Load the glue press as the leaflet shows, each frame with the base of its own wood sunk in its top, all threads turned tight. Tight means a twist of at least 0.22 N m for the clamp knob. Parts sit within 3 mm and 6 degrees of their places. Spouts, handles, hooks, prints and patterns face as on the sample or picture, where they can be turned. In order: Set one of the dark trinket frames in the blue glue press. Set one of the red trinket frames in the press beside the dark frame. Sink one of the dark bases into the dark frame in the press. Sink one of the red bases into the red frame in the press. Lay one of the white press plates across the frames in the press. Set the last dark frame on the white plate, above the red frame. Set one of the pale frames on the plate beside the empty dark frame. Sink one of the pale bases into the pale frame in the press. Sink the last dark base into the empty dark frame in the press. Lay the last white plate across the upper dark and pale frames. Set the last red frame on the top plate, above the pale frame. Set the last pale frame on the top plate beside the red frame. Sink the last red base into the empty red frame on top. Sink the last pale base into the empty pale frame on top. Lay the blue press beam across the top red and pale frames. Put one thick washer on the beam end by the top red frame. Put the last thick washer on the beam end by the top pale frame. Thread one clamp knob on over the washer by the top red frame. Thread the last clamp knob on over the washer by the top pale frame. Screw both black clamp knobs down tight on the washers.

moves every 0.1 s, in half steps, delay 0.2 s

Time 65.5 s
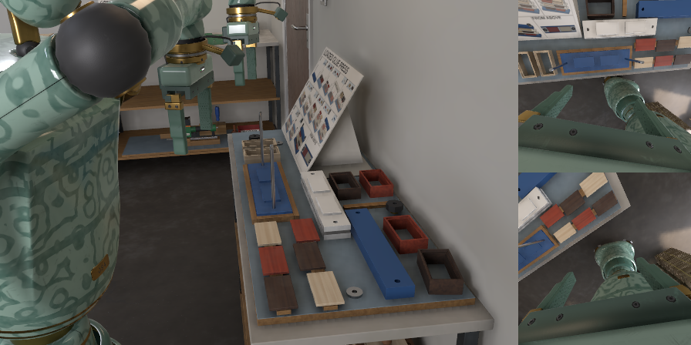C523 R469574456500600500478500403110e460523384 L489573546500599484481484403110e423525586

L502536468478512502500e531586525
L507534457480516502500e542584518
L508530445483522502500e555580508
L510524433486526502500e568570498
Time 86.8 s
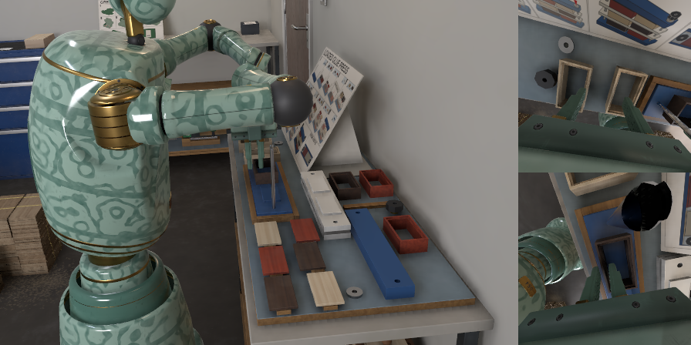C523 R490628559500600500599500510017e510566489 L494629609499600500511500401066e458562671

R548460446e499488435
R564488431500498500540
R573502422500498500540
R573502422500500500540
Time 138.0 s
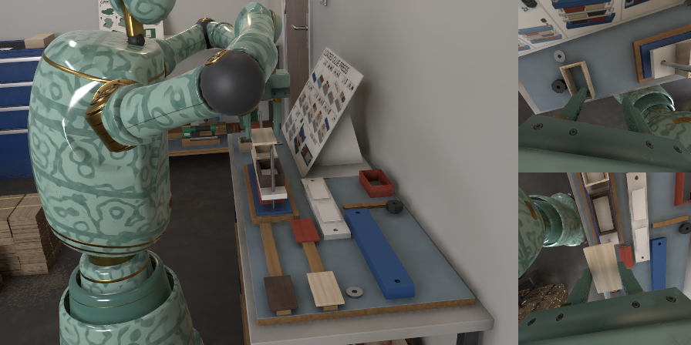C523 R497591513500600499599500510047e492544441 L487617612500600501468500405063e451562675

R500518605 L492510532501464498500
R498518604501500498500 L493526531500468500500
R500518605 L492542532500472500500
R500522605e527516604 L495546522500478500500e483514505
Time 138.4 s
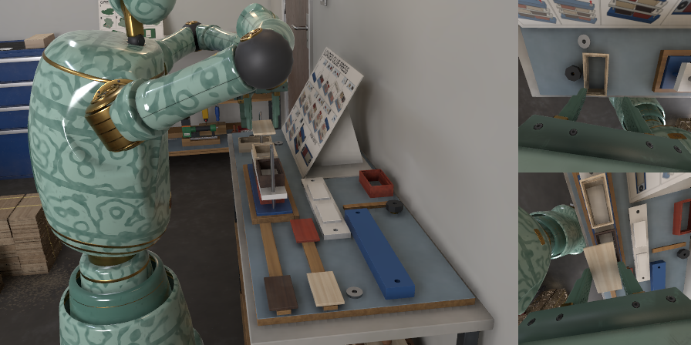C523 R496596539500600499599500510047e502541463 L485623621500600501496501400063e442564678

R499532597 L498538509500486500500e492516504
R501552575 L500522500500492500500
R500566554 L498508499
R500560528
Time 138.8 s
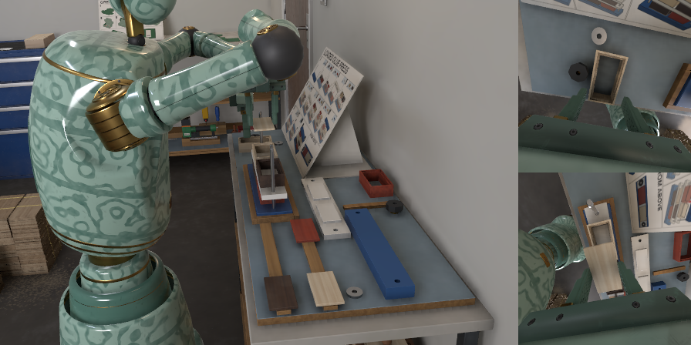C523 R496602556500600499599500510047e506545484 L484630624499600501506502400063e440568679

R500542510
R500526500
R500516500
R500510500
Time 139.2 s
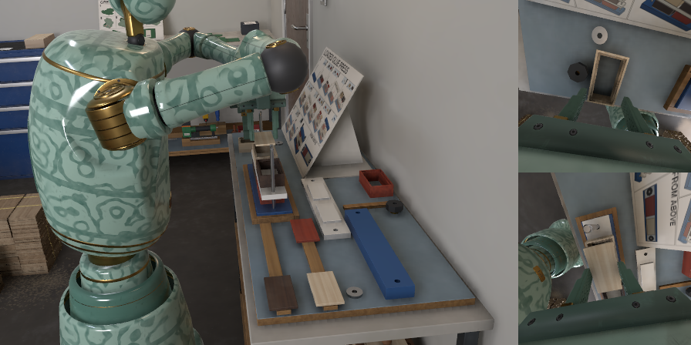C523 R496612560500600500599500510047e508552488 L484630623499600502506502400063e440568679

hold
R498502499
hold
hold
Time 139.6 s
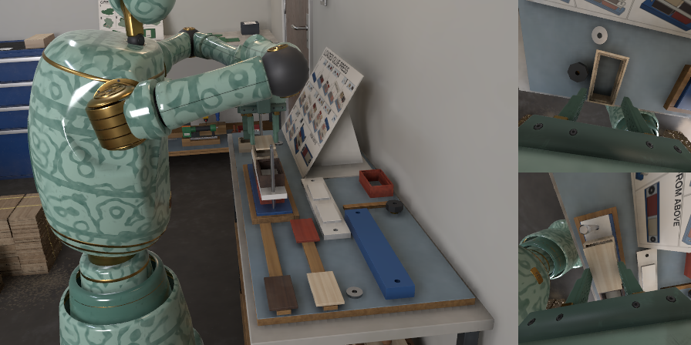C523 R496614560500600500599500510047e508553488 L484630623499600502506502400063e440568679

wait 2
R500510500
R498520499
R498518499
R498512499
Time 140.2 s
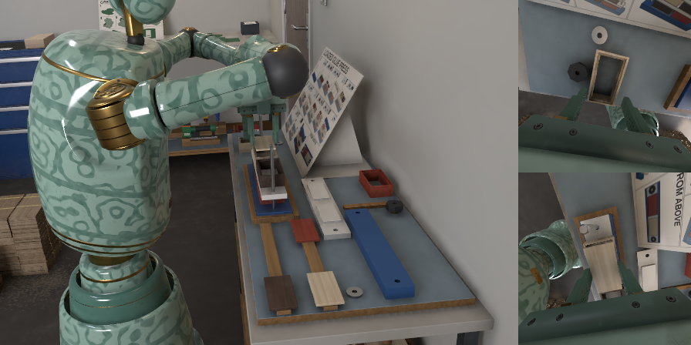C523 R496616560500600500599500510047e509555488 L484630623499600502506502400063e440568679

R498506499
hold
R500500500
R500500500498500499510
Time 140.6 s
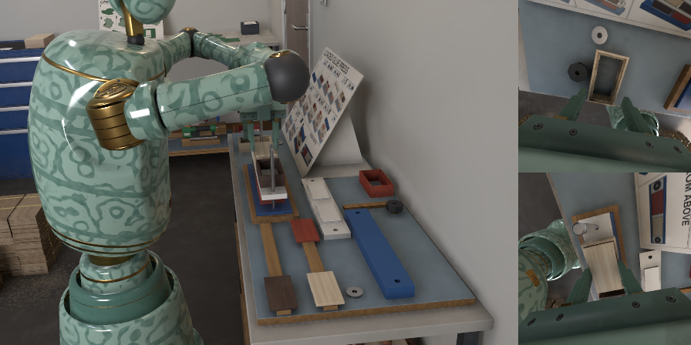C523 R496618560500600500599500510047e509556488 L484630623499600502506502400063e440568679

R500500500500500500504
R500498500500500500500 L499500502
R498498499
hold
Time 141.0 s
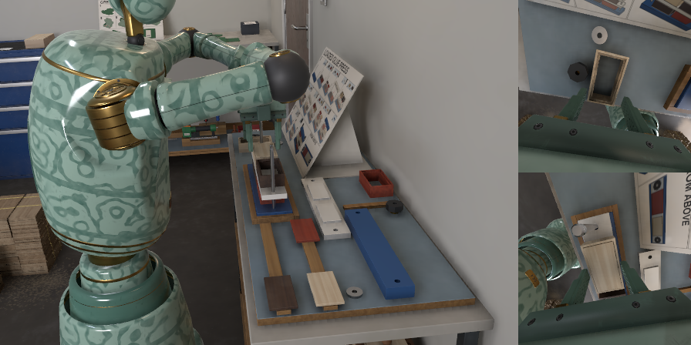C523 R496618560500600500599500510051e509556488 L484630624499600502506502400063e440568679

hold
hold
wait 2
R500486500
R500468497
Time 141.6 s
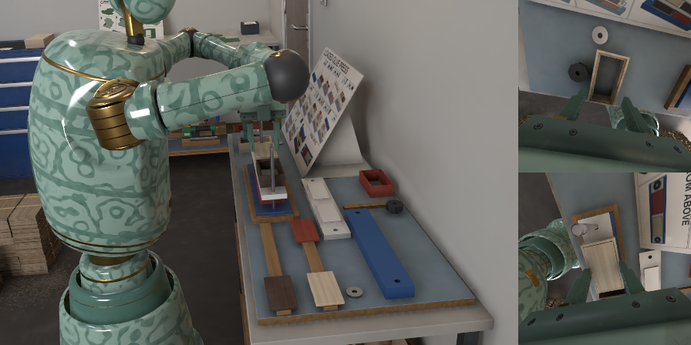C523 R496618560500600500599500510051e509556488 L484630624499600502506502400063e440568679

R499446482
R500434462502500501509
R501456432
R503484407e492500408
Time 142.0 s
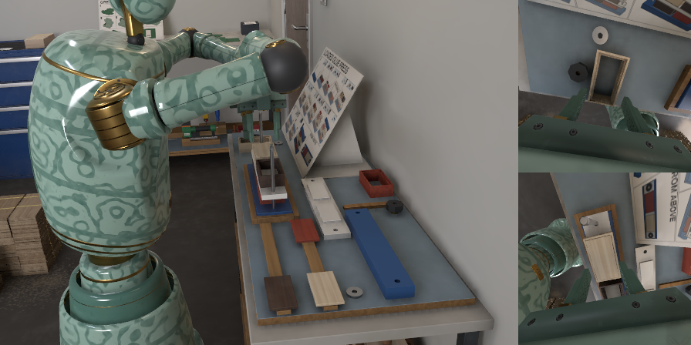C523 R497606554500600501599500510060e507549483 L484630624499600501506501400063e440568679

R503506394
R503518394
R503522394 L498498499
R503522394
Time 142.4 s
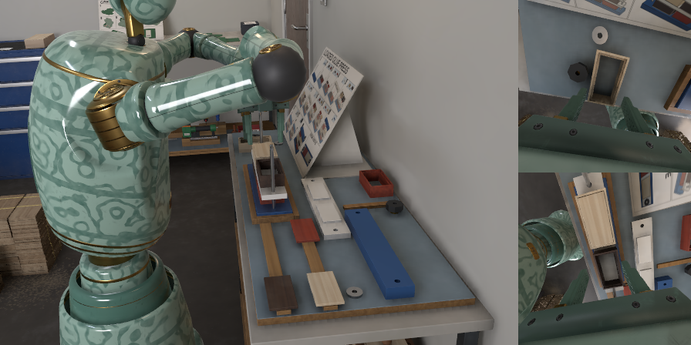C523 R498607534500600501599500510060e504551461 L485630624499600501506501400063e439568680

R503522394
R504522393
R503522394
R504522393497500500500
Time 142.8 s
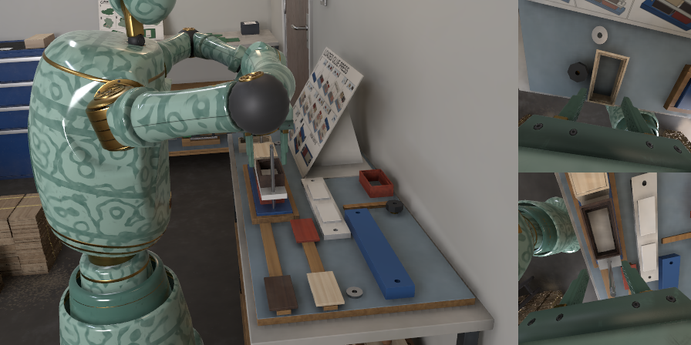C523 R499612511500600501599500510060e494557438 L484630624499600501506501400063e440568679

R504522393
R503522394
R501522393
R503522392
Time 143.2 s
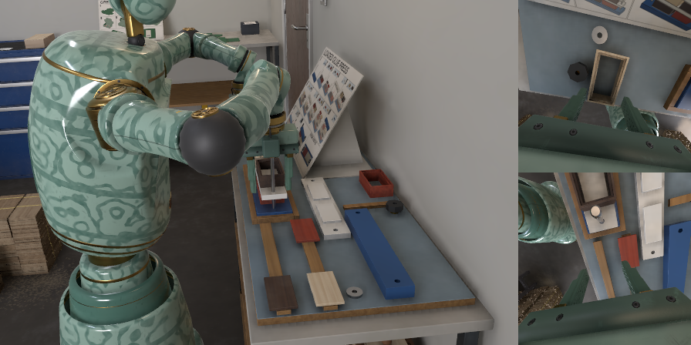C523 R500617488500600501599500510060e476565419 L484630624499600501506501400063e440568679

R504522393
R504522390
R504522393
R504522393
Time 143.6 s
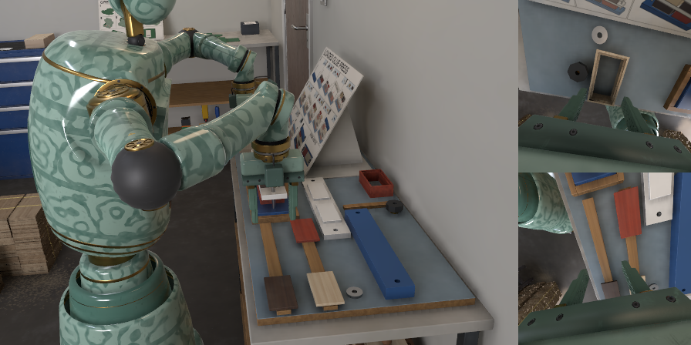C523 R501622462500600501599500510060e454570409 L484630624499600501506501400063e440568679

R503524397
R503530407
R500536439
R499538469
